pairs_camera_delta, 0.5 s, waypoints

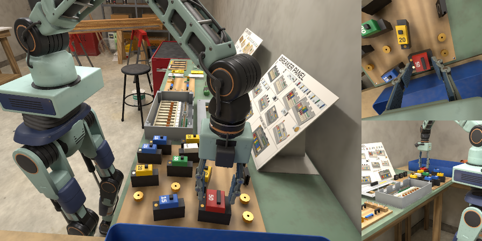R 84 167 495, -1 85 53, 99 8 -11, 58. Base. Camera 486, 1 -85 -53

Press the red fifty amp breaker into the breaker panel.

position x=+0 y=+11 z=+8 rotation rx=+0.0 ry=-0.3 rz=-0.1 grip=-25
